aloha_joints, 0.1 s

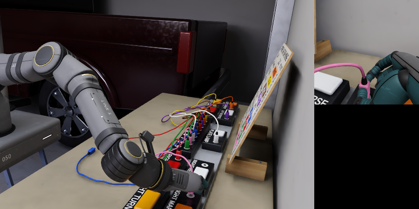R joints -6 70 -37 63 -71 -63 127, 673 23 59, 2 73 -69, 100 1 4, 3, tips 14 27 91, 15 49 93, 6 37 54. Torso joints 566. Base. Camera 773 -548 432, -32 90 -29, 94 35 6
[-0.109, 1.222, -0.643, 1.098, -1.243, -1.104, 2.215, 0.04, 0.014, 0.027, 0.091, 0.015, 0.049, 0.093, 0.006, 0.037, 0.054, 0.566, 0.000, 0.000, 0.000]

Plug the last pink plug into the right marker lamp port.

[-0.105, 1.239, -0.636, 1.089, -1.237, -1.097, 2.206, 0.00, 0.017, 0.047, 0.079, 0.019, 0.030, 0.079, 0.006, 0.037, 0.054, 0.566, 0.000, 0.000, 0.000]
